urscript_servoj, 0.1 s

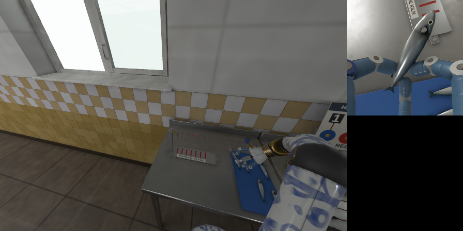R joints 27 37 -1 88 39 81 1, 519 -69 1001, 1 69 -73, 71 -52 -48, 18, tips 0 -20 132, 13 8 131, -13 8 131. Torso joints 533. Base. Camera 26 174 1578, 81 21 -54, 25 -97 0
servoj([0.4689, 0.6461, -0.0247, 1.5383, 0.6791, 1.4148, 0.0246])
rq_move(223)
set_thumb([0.000, -0.020, 0.132])
set_index([0.013, 0.008, 0.131])
set_middle([-0.013, 0.008, 0.131])
set_torso([0.533])
set_base([0.000, 0.000, 0.0000])

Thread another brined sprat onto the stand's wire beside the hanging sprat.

servoj([0.5413, 0.7732, 0.0827, 1.4280, 0.8001, 1.5214, -0.1538])
rq_move(250)
set_thumb([0.000, -0.014, 0.129])
set_index([0.011, 0.002, 0.128])
set_middle([-0.013, 0.004, 0.130])
